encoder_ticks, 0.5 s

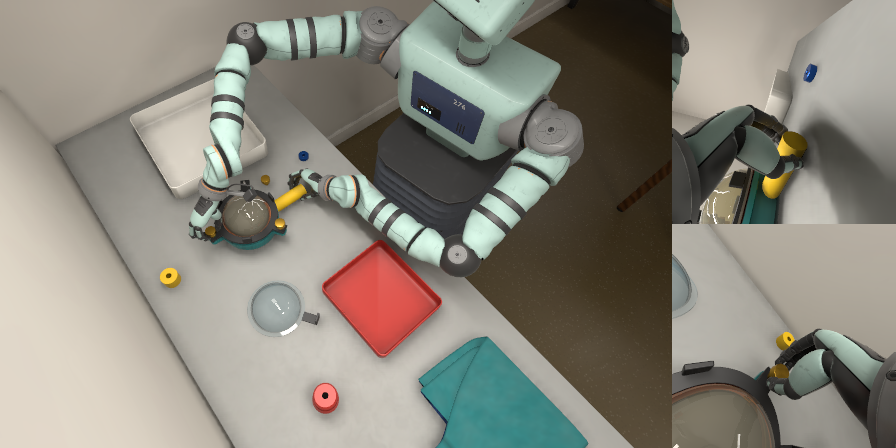R joints 91 63 -87 85 81 -59 73, 657 -253 88, -1 0 -100, 100 -4 -1, 18, tips 14 24 104, 18 54 105, 3 56 105. L joints 71 16 -77 95 43 -34 13, 406 -215 20, 36 -38 -85, 17 92 -35, 25, tips 13 -19 104, 18 -57 105, 4 -57 105. Torso joints 196. Base. Camera 810 274 979, -36 -32 -88, -67 74 1
3085,2759,1057,3012,2971,1374,2883,18,14,24,104,18,54,105,3,56,105,2861,2228,1177,3127,2534,1662,2190,25,13,-19,104,18,-57,105,4,-57,105,196,0,0,2048

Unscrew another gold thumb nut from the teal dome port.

2956,2718,1281,2776,3504,1335,1797,3,14,39,99,17,44,102,3,51,103,2865,2229,1174,3126,2538,1666,2187,10,20,-71,67,16,-20,82,4,-37,96,196,0,0,2048
